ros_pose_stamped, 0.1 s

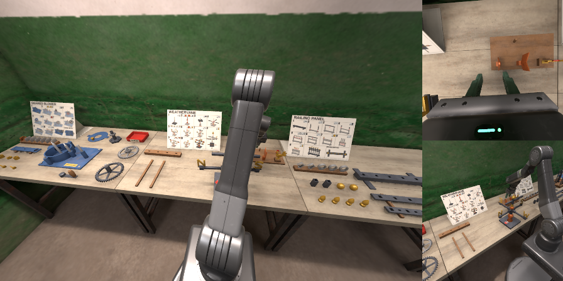R 640 -167 161, 34 2 -94, 4 -100 0, 45. Base. Head 7 38. Camera -82 10 736, 79 10 -61, 12 -99 0
pose: {position: {x: 0.6399, y: -0.1670, z: 0.1609}, orientation: {x: -0.985, y: -0.019, z: -0.174, w: 0.005}}
gripper: {position: 0.0452}
base: {forward: 0.0000, left: 0.0000, turn_left: 0.000}
head: {pan: 0.124, tilt: 0.655}

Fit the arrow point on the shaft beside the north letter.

pose: {position: {x: 0.6516, y: -0.1819, z: 0.1406}, orientation: {x: -0.981, y: -0.004, z: -0.193, w: 0.000}}
head: {pan: 0.122, tilt: 0.656}
